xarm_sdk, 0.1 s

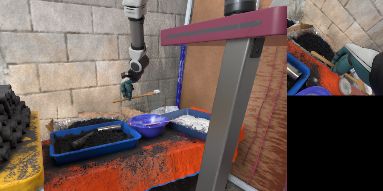R 969 30 173, 15 -11 -98, 99 0 15, 6, tips 15 34 124, 24 56 125, 6 56 126, -10 43 56. Camera 45 496 392, 84 -51 -20, -53 -85 -3
arm.set_servo_cartesian([968.6, 30.0, 173.3, 171.1, 6.4, 89.3])
arm.set_gripper_position(57)
arm.move_thumb(14.9, 34.5, 124.4)
arm.move_index(23.9, 55.9, 124.6)
arm.move_middle(6.4, 56.0, 125.8)
arm.move_ring(-10.2, 43.5, 55.9)

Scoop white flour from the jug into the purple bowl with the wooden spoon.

arm.set_servo_cartesian([940.8, 63.2, 170.1, 171.2, 6.7, 89.2])
arm.set_gripper_position(0)
arm.move_thumb(16.7, 54.3, 117.4)
arm.move_index(22.0, 47.2, 121.1)
arm.move_middle(5.2, 45.7, 120.9)
arm.move_ring(-10.1, 43.1, 55.9)
